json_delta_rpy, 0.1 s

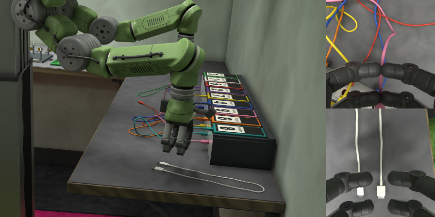R 385 -373 68, 0 1 -100, -41 -91 -1, 15, tips 18 -16 130, 18 16 131, -18 16 130, -18 -16 131. L 467 109 128, -2 0 -100, -34 94 0, 0, tips 18 7 131, 18 -6 131, -18 -7 130, -18 8 130. Base. Camera 190 -1385 523, 14 94 -31, 99 -12 8

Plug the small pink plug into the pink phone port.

{"left": {"position": {"x": -3.0, "y": -22.4, "z": -0.1}, "rotation": {"roll": -0.1, "pitch": -0.1, "yaw": -3.6}, "index": {"index_x": 0.0, "index_y": 1.0, "index_z": -1.0}, "middle": {"middle_x": 0.0, "middle_y": 0.0, "middle_z": -1.0}}}
